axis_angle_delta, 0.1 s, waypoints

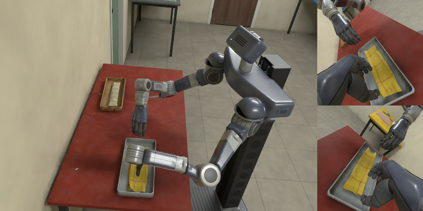R 495 -28 143, 0 0 -100, 20 98 0, 53, tips 15 13 124, 21 80 125, 4 81 126, -13 81 122, -27 83 110. L 545 222 143, 0 0 -100, 20 98 0, 52, tips 15 -13 124, 21 -80 125, 4 -80 125, -12 -81 122, -27 -83 109. Base. Camera 682 1061 1135, -19 -78 -60, -98 17 8

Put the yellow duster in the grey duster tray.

done
